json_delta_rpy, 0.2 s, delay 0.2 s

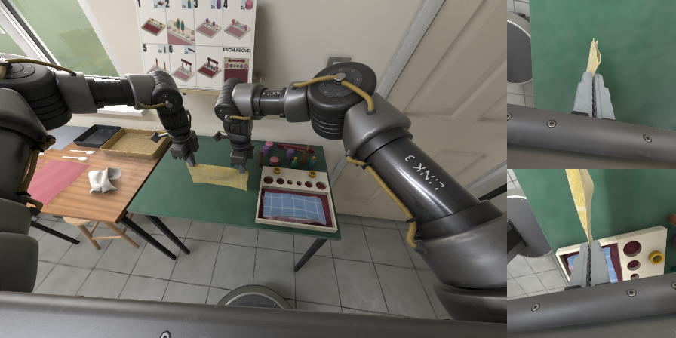R 548 68 962, -1 0 -100, 99 -11 -1, 2. L 573 268 962, 0 0 -100, 100 -10 0, 2. Base. Head 3 49. Camera 128 4 1446, 66 3 -75, 5 -100 0

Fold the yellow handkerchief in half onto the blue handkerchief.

{"right": {"position": {"x": 1.1, "y": -9.6, "z": 0.3}, "rotation": {"roll": 0.0, "pitch": -0.5, "yaw": 0.0}, "grip": 0.00}, "left": {"position": {"x": 1.1, "y": -8.8, "z": 0.7}, "rotation": {"roll": 0.1, "pitch": -0.3, "yaw": -0.2}, "grip": 0.00}}
